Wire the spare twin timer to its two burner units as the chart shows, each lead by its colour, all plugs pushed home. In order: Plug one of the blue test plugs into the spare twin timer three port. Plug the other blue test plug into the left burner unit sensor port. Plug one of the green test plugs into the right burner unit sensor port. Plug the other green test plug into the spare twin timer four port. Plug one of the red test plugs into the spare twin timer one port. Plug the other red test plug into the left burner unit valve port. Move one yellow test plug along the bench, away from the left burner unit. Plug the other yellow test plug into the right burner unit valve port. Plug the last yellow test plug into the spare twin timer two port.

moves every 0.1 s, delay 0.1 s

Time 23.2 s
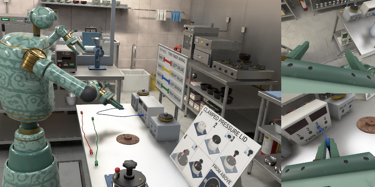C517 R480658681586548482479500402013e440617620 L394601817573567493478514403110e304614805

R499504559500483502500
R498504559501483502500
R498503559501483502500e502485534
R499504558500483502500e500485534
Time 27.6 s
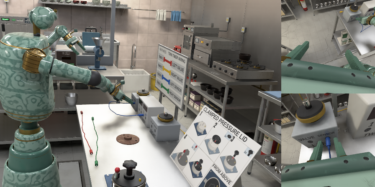C517 R493663727581554522526500404034e441606648 L394601818574567493478514403110e304614805

R486484459501511496500e509498473
R489491447500514497500
R491496441500516499500
R492498439500517499500
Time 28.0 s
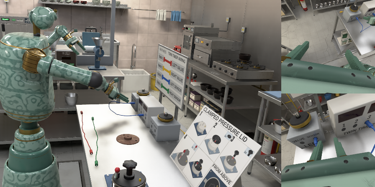C517 R487659708586550508509500400034e443607634 L394601817574567493478514403110e304614805

R492499438500518499500
R492499438500518499500e497513466
R492499438499518499500e495513466
R492499438499518499500e493514466
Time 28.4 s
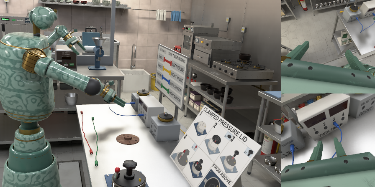C517 R482658679586549485482501402034e442613619 L394601817574567493478514403110e304614805

R491500438499518499500
R490499438499518499500
R490499438499518499500
R490499438499518499500
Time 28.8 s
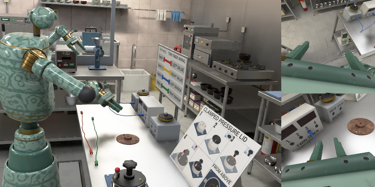C517 R478657658581549467462501408034e436619604 L394601817574567493478514403110e304614805

R490499440500517500500e481511464
R492499450500514500500e493492472
R493500458500512500500e509466482
R493500461499512500500e513460487
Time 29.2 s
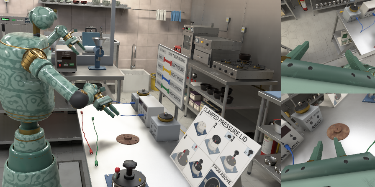C517 R473657637573549452444501417034e433615592 L394601817574567493478514403110e304614805

R492499454499514501500e506464482
R490499446500516501500e499467477
R489499440501517501500e495466473
R488500439501517502500e491468472
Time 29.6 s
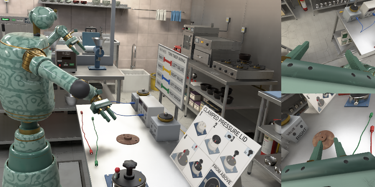C517 R469656616562549438429501430034e433601583 L394601817574567493478514403110e304614805

R488500439501518502500e484477469
R488499440501518501500e477486466
R487499440501517501500e472491466
R487499440501517501500
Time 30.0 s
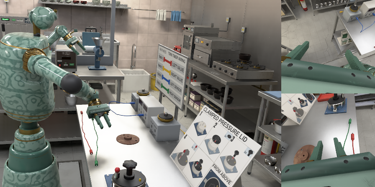C517 R463656591544551426414501449034e424594570 L394601817574567493478514403110e304614805

R488501442501517501500
R488505444502517501500
R491512450502516501500
R493519458502514501500
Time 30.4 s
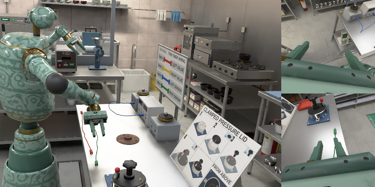C517 R458659568524553419404500472034e412592560 L394601817574567493478514403110e304614805

R496523472502510501500
R498521485502506500500
R499514494502503500500
hold
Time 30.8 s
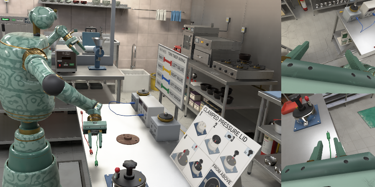C517 R457667560515556418402500482034e411594559 L394601817574567493478514403110e304614805

R500501500
hold
hold
R502503494
R504507485
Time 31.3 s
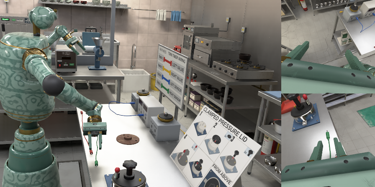C517 R457667560515556419402500482034e411594559 L394601817574567493478514403110e304614805

R506511477
R507513474500499500500
R506514478
R504514485
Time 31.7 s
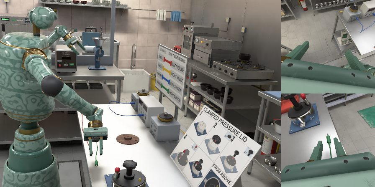C517 R459672550515556418402500482034e409595559 L394601817574567493478514403110e304614805

R502513491
R501511495
R500507497
hold
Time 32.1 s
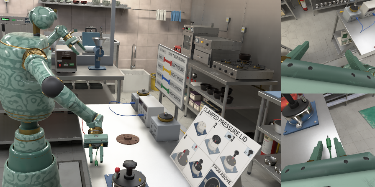C517 R460678547515556418402500482034e410596560 L394601817574567493478514403110e304614805

hold
R500501500
R500501500500500500466
hold
hold
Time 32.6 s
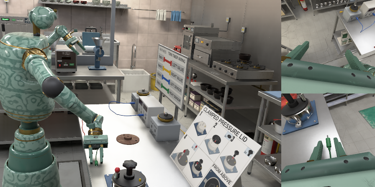C517 R459678547515556418402500482013e410596560 L394601818574567493478514403110e304614805

hold
hold
hold
R501489505499497499500
R503478512497493499500
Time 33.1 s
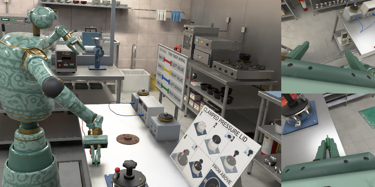C517 R460678547515555418402500481013e410596559 L394601817574567493478514403110e304614805

R507472519496489498500
R513474524496485498500
R519480527497482499500
R521486527497481499500
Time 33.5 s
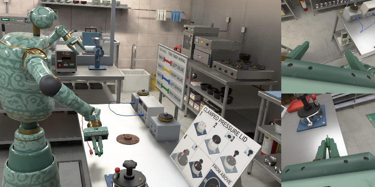C517 R464667555531551420407501464013e408594558 L394601817574567493478514403110e304614805

R522488527498481499500
R522488527499481499500
R522488527499481499500
R521490528499481499500
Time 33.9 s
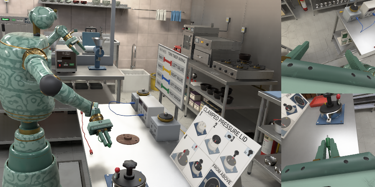C517 R474662566552549430420500440013e409593558 L394601817574567493478514403110e304614805

R521492528500481499500
R521493529500480499500
R521493529500480499500
R521494529500480500500
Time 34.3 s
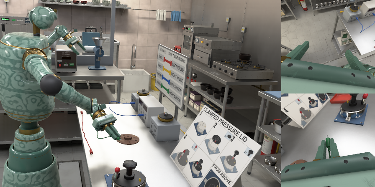C517 R483659578570548447439500421013e409593558 L394601817574567493478514403110e304614805

R520496529500481500500e504496502
R520498529500481500500e505497503
R520500529501481501500e505497503
R519501529501481501500
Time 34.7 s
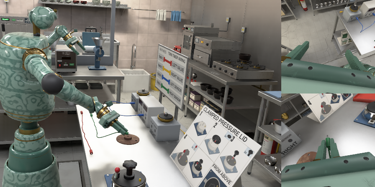C517 R492658590581548467463500407013e411592559 L394601817574567493478514403110e304614805

R518502529501480501500
R518503530500480502500
R518504530500481502500
R519504529500481502500
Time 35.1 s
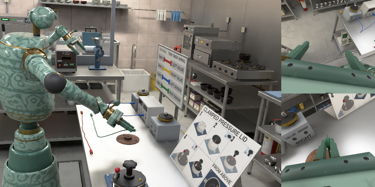C517 R500659602586550491490500401013e414591561 L394601817574567493478514403110e304614805

R520506529501481502500
R521507528500482502500
R524511525500484502500
R525514520500488503500
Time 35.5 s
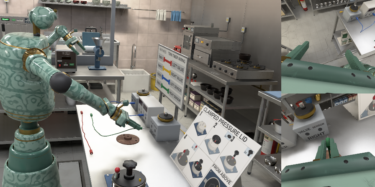C517 R510662614584553513516500401013e421592566 L394601817574567493478514403110e304614805

R522514513500492503500
R517511507500496502500
R509506503
hold
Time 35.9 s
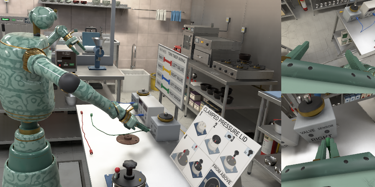C517 R519668619580555522526500403013e427594573 L394601817574567493478514403110e304614805

R500500500500500500500
hold
hold
R503500500
R506499501
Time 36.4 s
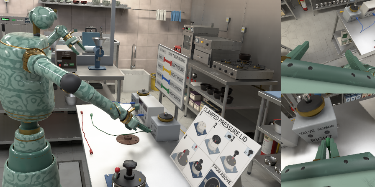C517 R519668619580556522526500404013e427594573 L394601817574567493478514403110e304614805

R507499502
R506499501
R506500501
R507500502
